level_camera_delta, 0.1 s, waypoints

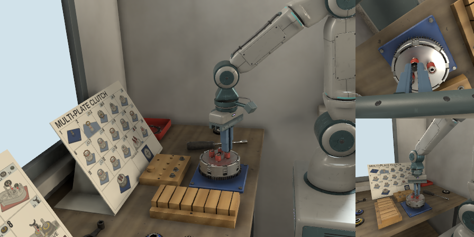R 123 473 992, 1 100 0, -66 1 -75, 9. Base. Camera 1402, -2 35 94, 100 6 0

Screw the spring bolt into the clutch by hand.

R499499500500512500491 B500500500
